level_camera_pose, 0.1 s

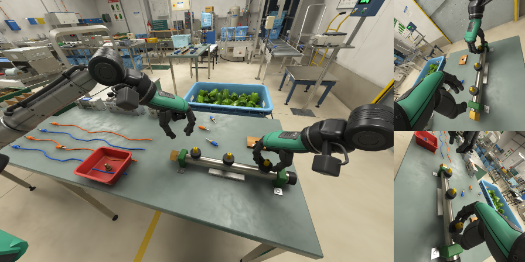R 191 343 233, 1 100 0, -65 1 76, 28, tips 15 26 124, 24 70 125, 6 69 125, -10 43 56, -22 41 51. L -64 254 289, 0 100 0, -91 0 -42, 28, tips 15 -25 124, 24 -68 125, 6 -68 125, -10 -40 66, -21 -39 60. Base. Head 15 29. Camera 425, -4 65 76, 100 6 0
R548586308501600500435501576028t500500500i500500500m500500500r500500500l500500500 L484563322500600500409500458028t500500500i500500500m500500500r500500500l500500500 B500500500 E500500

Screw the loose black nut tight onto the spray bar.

R548586308502600499460501592013t505532488i497482495m499484494r500499500l501500501
